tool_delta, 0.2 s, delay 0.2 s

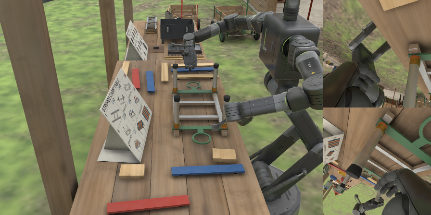R 136 688 1699, -8 -32 -94, 6 94 -33, 60, tips 15 10 124, 21 84 125, 4 84 125, -13 85 122, -28 87 109. L 327 745 1237, 1 8 100, -66 -75 7, 60, tips 15 -10 125, 21 -84 126, 4 -85 125, -12 -85 122, -27 -83 111. Base. Camera 1717, -1 51 86, 100 1 0

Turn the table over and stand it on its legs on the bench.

R518543469513542554501t500500500i500500500m500500500r500500500l500500500 L512462503479510464499t500500500i500500500m500500500r500499500l499497499 B500500500
